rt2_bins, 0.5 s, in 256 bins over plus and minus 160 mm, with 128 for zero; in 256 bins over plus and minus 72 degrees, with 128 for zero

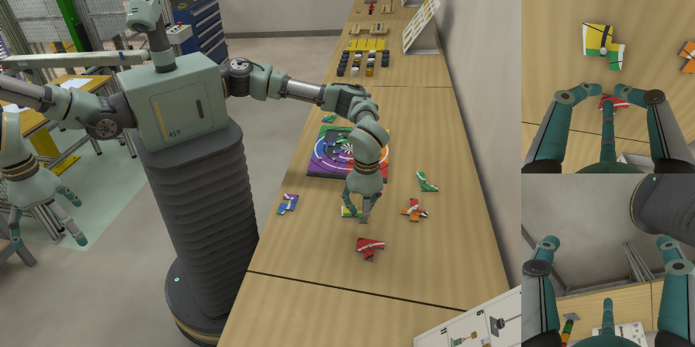R 361 -376 1081, 0 0 -100, 0 100 0, 142, tips 0 -82 147, 71 41 147, -71 41 147. L 530 322 889, -1 -1 -100, 0 100 -1, 22, tips 0 19 146, 16 -10 147, -17 -9 146. Base. Camera 1068 -184 1578, -74 31 -60, 46 88 -11

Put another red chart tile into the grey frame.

0 128 127 128 128 128 128 0 128 128 128 128 128 128 128 128 128 172 108 114 129 128 170 216 128 128 128 128 128 128 128 128 128 128 128 128
